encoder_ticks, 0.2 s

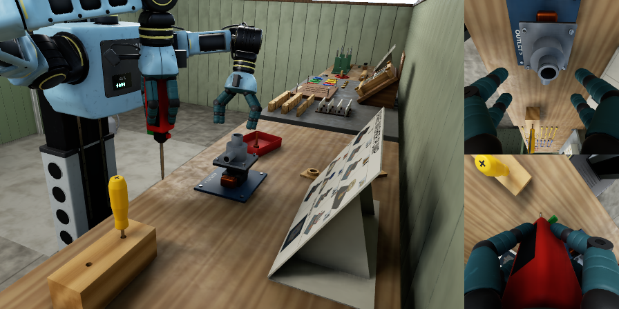R joints 129 64 -105 119 -64 99 101, 379 -233 1126, -1 3 -100, -71 71 2, 17, tips 19 -16 129, 19 17 130, -19 18 130, -19 -17 130. L joints 97 46 -88 116 -77 78 71, 412 71 1037, 1 -29 -96, 100 1 0, 80, tips 19 48 131, 19 -48 131, -19 -48 131, -19 48 131. Torso joints 711. Base. Camera 761 -772 1326, -36 85 -39, 91 41 5
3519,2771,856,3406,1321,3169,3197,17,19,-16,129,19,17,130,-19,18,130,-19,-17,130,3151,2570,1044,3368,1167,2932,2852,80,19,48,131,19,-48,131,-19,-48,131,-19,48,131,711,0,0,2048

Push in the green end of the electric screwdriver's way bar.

3513,2651,879,3387,1362,3124,3286,2,18,13,112,21,-25,99,-19,-25,99,-19,25,98,3103,2675,1091,3415,1225,2843,2776,80,19,48,132,19,-48,131,-19,-48,131,-19,48,131,711,0,0,2048
